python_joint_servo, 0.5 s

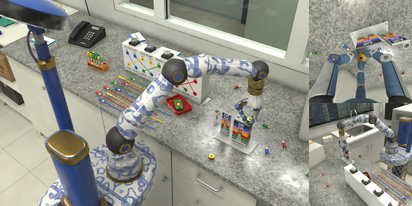R joints 26 38 -17 68 11 75 -85, 511 -328 1058, 1 0 -100, 74 67 1, 19, tips 0 -16 146, 17 8 146, -15 10 146. Torso joints 554. Base. Camera -529 -692 2036, 58 50 -64, 62 -78 -5
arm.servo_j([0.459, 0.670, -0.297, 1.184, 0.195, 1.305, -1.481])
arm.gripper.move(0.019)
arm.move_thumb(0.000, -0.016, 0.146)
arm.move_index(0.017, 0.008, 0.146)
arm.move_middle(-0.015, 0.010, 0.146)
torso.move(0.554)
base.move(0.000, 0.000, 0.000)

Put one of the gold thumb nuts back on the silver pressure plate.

arm.servo_j([0.317, 0.708, -0.550, 1.187, 0.357, 1.326, -0.413])
arm.gripper.move(0.004)
arm.move_thumb(0.000, -0.004, 0.140)
arm.move_index(-0.001, 0.002, 0.137)
arm.move_middle(-0.001, -0.001, 0.138)
